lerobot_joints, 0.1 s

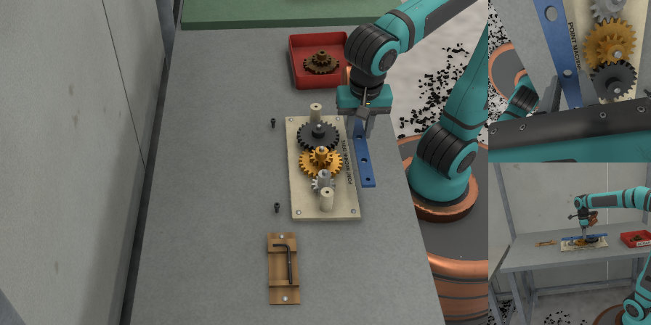R joints -44 -17 116 0 81 127, 359 290 109, -1 0 -100, 99 13 -1, 28. Camera 469 1198 971, 11 -67 -73, -99 -13 -4
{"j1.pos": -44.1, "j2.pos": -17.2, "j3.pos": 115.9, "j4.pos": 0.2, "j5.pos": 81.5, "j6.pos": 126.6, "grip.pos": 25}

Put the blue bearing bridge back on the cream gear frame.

{"j1.pos": -39.8, "j2.pos": -12.3, "j3.pos": 111.9, "j4.pos": 0.0, "j5.pos": 80.5, "j6.pos": 122.4, "grip.pos": 0}
